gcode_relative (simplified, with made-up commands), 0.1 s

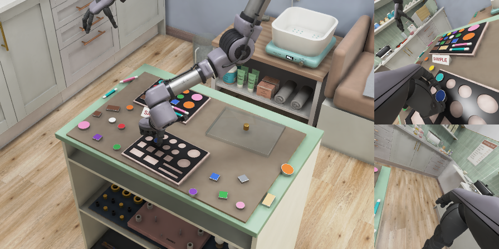R 544 -327 210, 0 0 -100, 100 0 0, 96, tips 15 -12 123, 26 105 124, 5 106 125, -16 106 122, -40 102 103. L 453 224 40, 0 0 -100, -18 98 0, 13, tips 15 -27 124, 22 -65 125, 5 -45 64, -12 -42 57, -28 -40 52. Base. Camera 725 1492 1222, -22 -73 -65, -96 29 0

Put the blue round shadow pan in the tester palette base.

T2 G91 G1 X-0.1 Y0.1 Z-0.5 A0.0 B0.0 C0.0 S13.9
T2 M100 (thumb) 0.0 1.5 0.0
T2 M100 (index) 0.0 -1.6 0.0
